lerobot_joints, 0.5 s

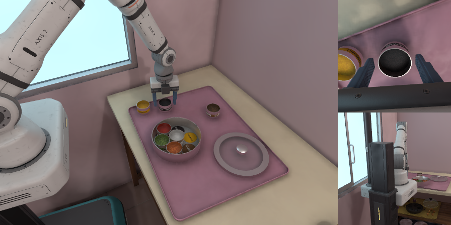R joints -22 48 104 0 29 -58, 551 195 44, -1 0 -100, 98 -19 -1, 72. Torso joints 562. Base. Camera 340 -521 680, 22 70 -68, 95 -32 -2
{"j1.pos": -21.6, "j2.pos": 47.5, "j3.pos": 103.9, "j4.pos": 0.3, "j5.pos": 29.1, "j6.pos": -57.8, "grip.pos": 65, "t1.pos": 562.3, "forward.pos": 0.0, "left.pos": 0.0, "turn_left.pos": 0.0}

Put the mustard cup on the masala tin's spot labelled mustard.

{"j1.pos": -21.6, "j2.pos": 47.6, "j3.pos": 103.8, "j4.pos": 0.3, "j5.pos": 29.1, "j6.pos": -57.8, "grip.pos": 45, "t1.pos": 562.2, "forward.pos": 0.0, "left.pos": 0.0, "turn_left.pos": 0.0}
